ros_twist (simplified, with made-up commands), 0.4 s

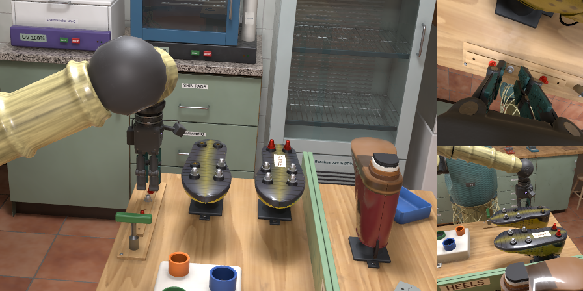R 509 281 73, 1 1 -100, -2 -100 -1, 28. Camera 685 -1071 763, -1 92 -40, 100 3 5

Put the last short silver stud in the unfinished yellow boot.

twist: {linear: {x: -0.001, y: -0.001, z: -0.010}, angular: {x: 0.00, y: 0.00, z: 0.01}}
gripper: {position: 0.028}
